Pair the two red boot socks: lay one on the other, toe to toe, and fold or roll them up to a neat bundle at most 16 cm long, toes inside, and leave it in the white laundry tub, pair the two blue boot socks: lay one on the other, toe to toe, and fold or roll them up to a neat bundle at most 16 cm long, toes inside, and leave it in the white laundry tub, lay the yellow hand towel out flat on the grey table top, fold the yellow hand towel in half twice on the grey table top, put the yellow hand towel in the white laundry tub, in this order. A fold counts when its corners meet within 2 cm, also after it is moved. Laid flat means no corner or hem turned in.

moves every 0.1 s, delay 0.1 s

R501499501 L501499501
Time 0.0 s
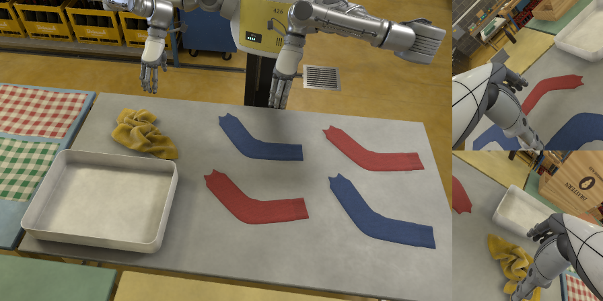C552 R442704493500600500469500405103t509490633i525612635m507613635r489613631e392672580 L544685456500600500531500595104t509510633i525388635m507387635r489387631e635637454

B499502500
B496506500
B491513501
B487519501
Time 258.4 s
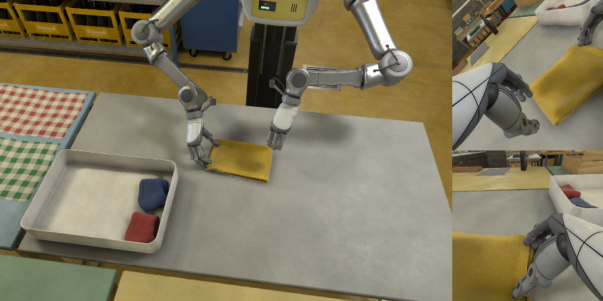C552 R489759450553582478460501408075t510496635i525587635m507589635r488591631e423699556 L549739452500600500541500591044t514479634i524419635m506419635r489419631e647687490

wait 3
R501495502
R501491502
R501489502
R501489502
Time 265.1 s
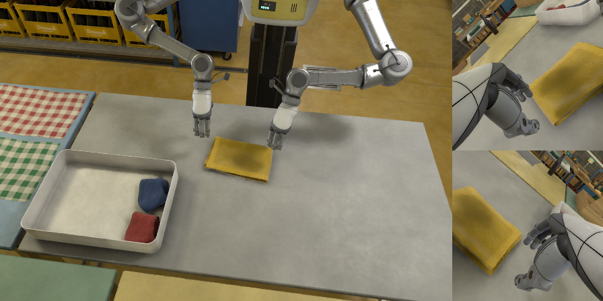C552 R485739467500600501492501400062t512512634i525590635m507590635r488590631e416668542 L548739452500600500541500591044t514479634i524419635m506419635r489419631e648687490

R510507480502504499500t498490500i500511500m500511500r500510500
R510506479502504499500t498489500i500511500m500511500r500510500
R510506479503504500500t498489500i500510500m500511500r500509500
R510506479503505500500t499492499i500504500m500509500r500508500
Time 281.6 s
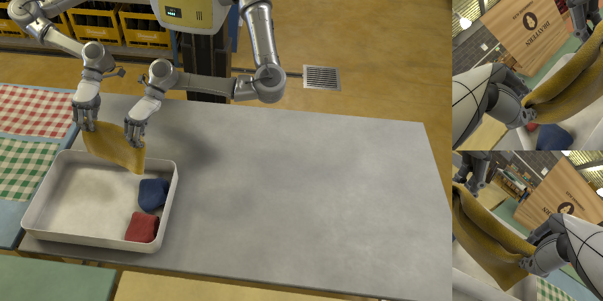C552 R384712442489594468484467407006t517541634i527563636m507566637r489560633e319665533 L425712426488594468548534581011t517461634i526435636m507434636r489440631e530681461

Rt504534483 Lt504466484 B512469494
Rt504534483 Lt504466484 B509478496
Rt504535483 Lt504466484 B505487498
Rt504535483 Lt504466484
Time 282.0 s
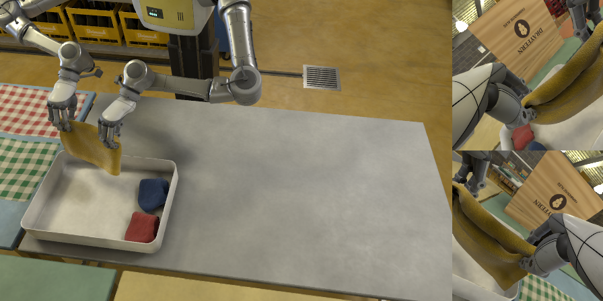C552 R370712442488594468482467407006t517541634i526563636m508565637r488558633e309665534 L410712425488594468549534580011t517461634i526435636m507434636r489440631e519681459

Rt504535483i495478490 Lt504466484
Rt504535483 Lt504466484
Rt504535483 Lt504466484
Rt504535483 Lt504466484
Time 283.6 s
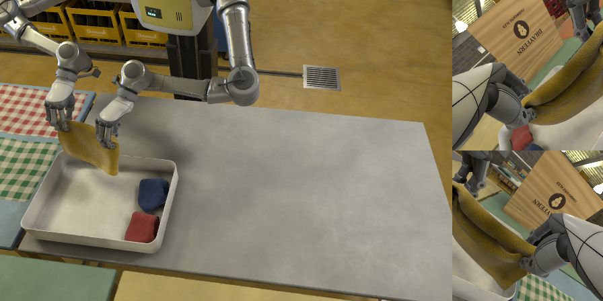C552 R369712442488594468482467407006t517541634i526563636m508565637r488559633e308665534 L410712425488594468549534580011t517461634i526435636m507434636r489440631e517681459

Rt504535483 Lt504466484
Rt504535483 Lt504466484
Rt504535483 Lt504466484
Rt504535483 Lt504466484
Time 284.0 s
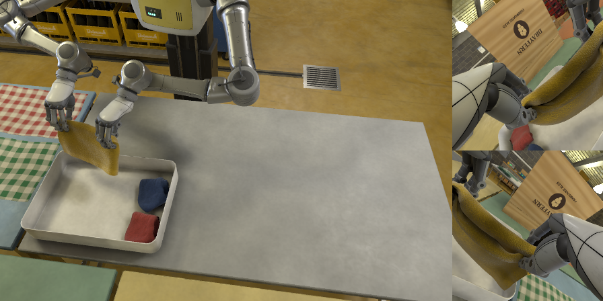C552 R369712442488594468482467407006t517541634i526563636m508565637r488559633e308665534 L410712425488594468549534580011t517461634i526435636m507434636r489440631e517681459

Rt504535483 Lt504466484
R500499498t504535483 L501499499t504466484
R499499485499498500500t504535483 L500499489499498500500t504466484
R497500470498495500500t504535483 L500500477498495500500t504466484
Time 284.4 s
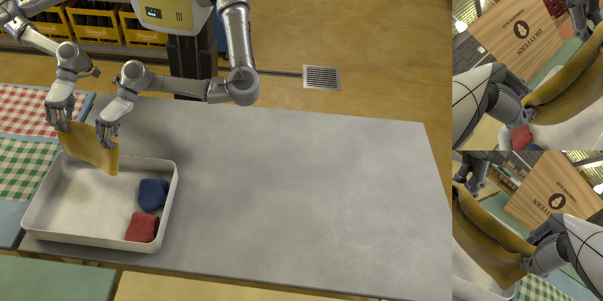C552 R369712442488594468482467407006t517541634i526563636m508565637r488559633e308665534 L410712425487594468549534580011t517461634i526435636m507434636r489440631e517681459

R495500455498493501500t504535483e509499484 L499501466498494501500t504466484
R493500447498493501500t504535483e513498478 L498501460498493501500t504466484
R494499443497492501500t504534483e516499475 L498500457497492501500t504466484
R493500444496492501500t504534483e517502476 L498500458497491501500t504466484r500505498
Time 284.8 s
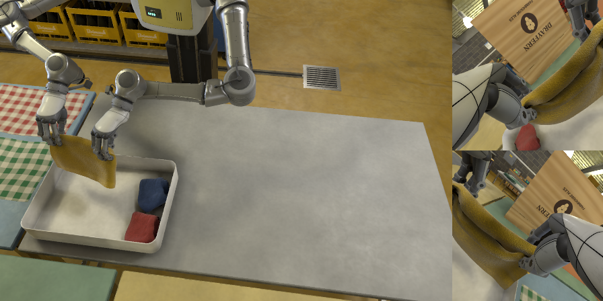C552 R366712421490593466492465407006t517541634i526563636m508565637r488559633e313664525 L409712409491593465541536584011t517461634i527435636m507434636r489440631e512681458

R493503445496492500500t504534483e520505475 L498502459497492501500t504466484
R493508448495492500500t504534483 L498507460496492501500t504466484i495521491
R494517455494494501500t504534483 L498517464495494502500t504466484e480507503
R495527462494496501500t504534483 L498528468494496502500t504466484e481513506
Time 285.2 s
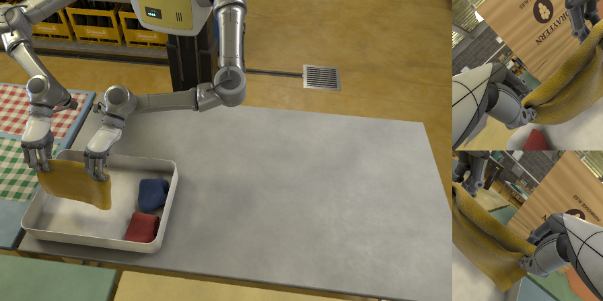C552 R364714400494592461502462408006t517542634i526563636m508565637r488559633e319665518 L408714393494592461532539586011t517461634i527436636m507434636r489441631e506681458

R497535470493498501500t504534483 L499535473493498502500t504466484e482518508
R498538480493500501500t504534483 L499538481494499501500t504466484
R500536497496500501500t504534483 L501535497t504466484m499514494
R502529514499500501500t504534483 L503530515499500501500t504466484
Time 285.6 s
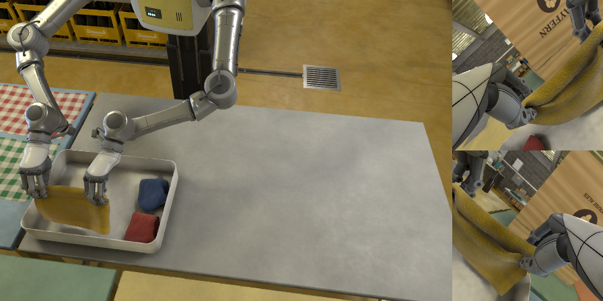C552 R363728386494589454505455411006t517542634i526563636m508566637r488559633e330680512 L407728380494589454528546584010t517461634i527436636m507433636r489441631e499687460

R504521530502500500500t504534483 L505521531502500500500t504466484
R505516540505500499500t504534483e483501517 L506516540505500500500t504466484e511511506
R506517542508500499500t504534483 L507517541508500499500t504466484e510509504
R506522539511500499500t504534483 L507522539511500498500t504466484e507510505
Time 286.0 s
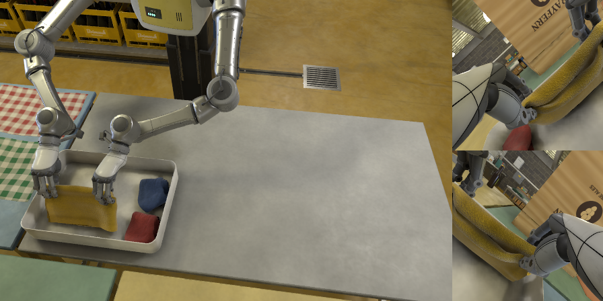C552 R364739399495591458505458409006t517542634i526563636m508565637r488559633e325685521 L408739393494590458528542586010t517461634i527436636m507434636r489442631e504695464

R505526535513500499500t504534483 L506525535513500498500t504466484e504510506
R504526532514499498500t504534483 L505526531513499498500t504465484i495521491r500503499e502509506
R503526529514499498500t504534483 L504525528513499498500t504465483e499508505
R503523524513500499500t504534483 L504523523513500498500t504465483e499506504
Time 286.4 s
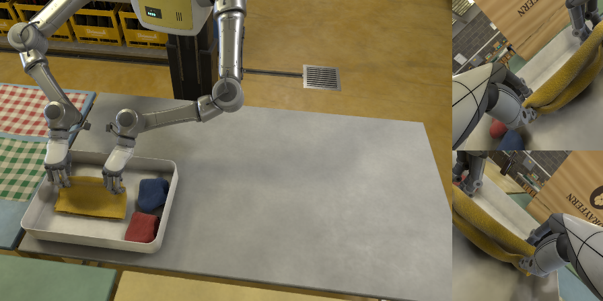C552 R366749412497596473504473404006t517541634i526563636m508565636r488558633e322683523 L410749406496596472529528592010t516462634i526436636m507435636r489443630e506698467

R502517517510500499500t504535483 L503518517511500499500t504465483i496521491r500503499e498503502
R502512511507500499500t504535483 L503512511507500499500t504465484
R500507506505500500500t504535483 L502506506504500499500t504465483
Rt504535483 Lt504465483
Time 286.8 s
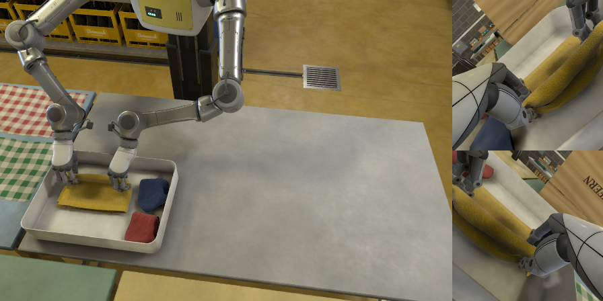C552 R367758420499599487504487401006t517541634i526562636m508564636r488557633e321680522 L411758415498599487529513595009t517462634i524437635m507436635r488444630e506700468

R500500501t504536483 Lt504465483
Rt504536483 Lt504465483
Rt504534483i496480491m498488495r500498499 Lt504466484i498520492
Rt502521490i497490495m499496497r500506500 Lt502479492i499510496m499503498r500494501
Rt498495498i499508499m499509499r500514500 Lt498503499i501492500m500490500r500487501
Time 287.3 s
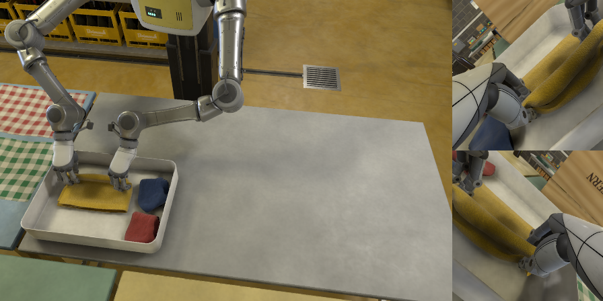C552 R367758420498599488504488401006t517540635i526562636m507564636r488558632e321680522 L411758415499599488529512595009t516462634i524437635m507436635r488444630e506700468

Rt497480500i499518500m500513499r501526500 Lt497518500i501482500m500483500r500475501
Rt496478500i500520500m500517500r501521499 Lt497520500i500482500m500483500r500478501
Rt497482500i499517500m500515500r500510498 Lt497517500i500485500m500487500
Rt499494500i499511500m500511501r500502499 Lt499506500i500491499m500492500
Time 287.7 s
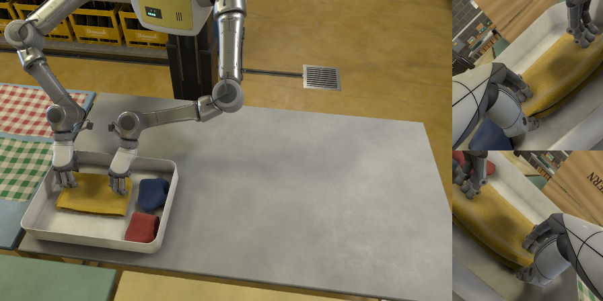C552 R367758420498599489504489401048t513519634i525583635m507583635r489583631e321680522 L411759415499599488529512595049t513481634i525417636m506416635r488417631e506700468

R501499501m500506500 Lt500500499i500495499
R501497501t500502500i500499500 L501496501t500498500m500499500
R501489501i501495500m500500501 L501488501i500503500m500501500
R501478501m500497500 L501478500i500505501m500504500
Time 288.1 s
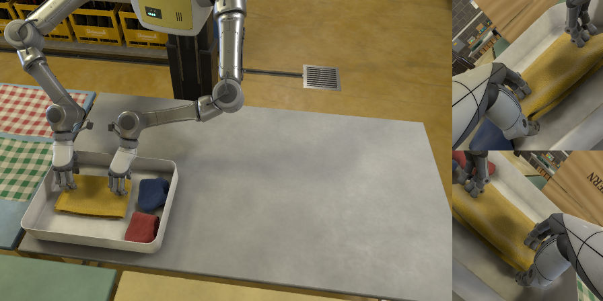C552 R367758421498599489504489401053t513518634i524587635m507588635r489583631e321680522 L411758415499599488529512595053t513482634i525412635m507413635r488416632e506700468

R501467501m500495500 L501467500
R501459502i500499500 L501460501m500503500e502482489
R498455504501500500500i500499500 L503456504501500500500e504479488
R496455507502500500500m500499500 L507455506502500500500e507479489
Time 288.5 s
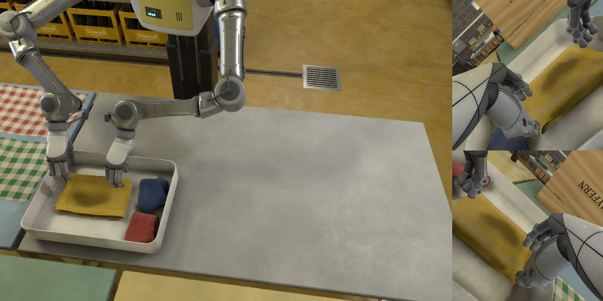C552 R366741421498599489504489401048t513519634i525583635m506583635r489583631e316668522 L412741415498599488529512595048t513481634i525417636m507417635r488416632e508693463

R492455512503500499500 L513455509503500499500e511479490
R488456517505500499500 L519456513504500499500e515479491
R484457522506499499500 L524457518506500499500e519479492
R482460525506499499500 L525461519507500499500e520480494
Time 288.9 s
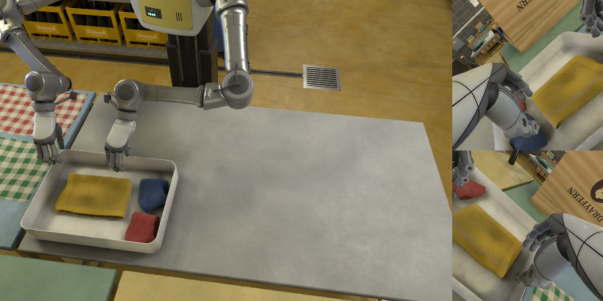C552 R361723428499600495504495400047t513519634i525583635m506583635r489583631e310652527 L419723421499600494529506595048t513481634i525417636m507417635r488416632e515684460

R485468521506500500500 L521469516506500499500
R490479514505500500500 L515479511504500499500
R495490507 L509490505
hold
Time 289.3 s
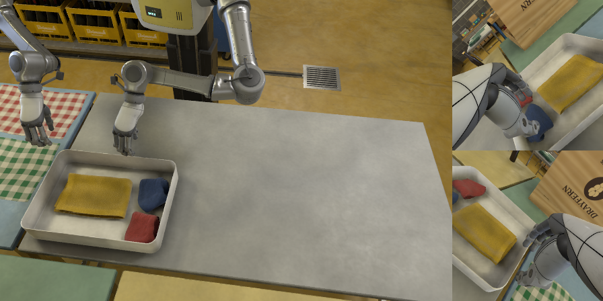C552 R356714434500600500504500400047t513519634i525583635m506583635r489583631e307642532 L425713426499600499529501596048t513481634i525417636m507417635r488416632e520680459

hold
hold
hold
hold
hold
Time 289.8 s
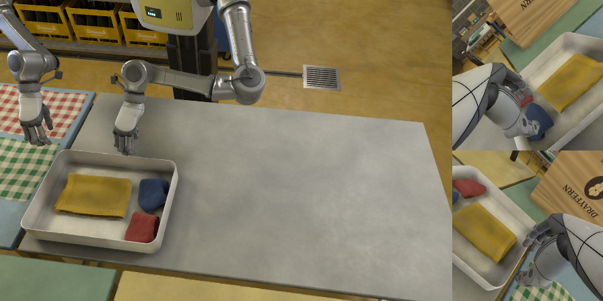C552 R356714434500600501504501400047t513519634i525583635m506583635r489583631e307642532 L425713426500600500529500596048t513481634i525417636m507417635r488416632e521679459

hold
hold
hold
hold
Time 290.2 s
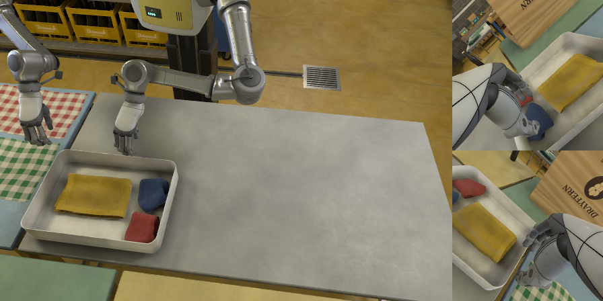C552 R356714434500600501504501400047t513519634i525583635m506583635r489583631e307642532 L425713425500600500529500596048t513481634i525417636m507417635r488416632e521679459

hold
hold
hold
hold
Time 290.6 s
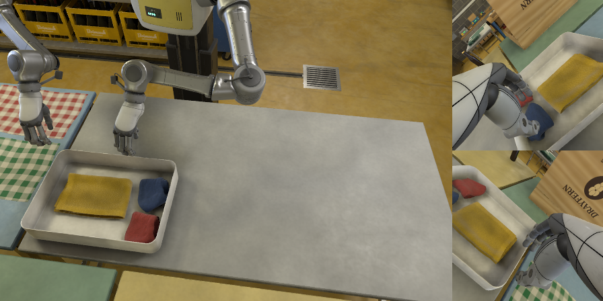C552 R356714434500600501504501400047t513519634i525583635m506583635r489583631e307642532 L425713426500600500529500596048t513481634i525417636m507417635r488416632e521679459

done
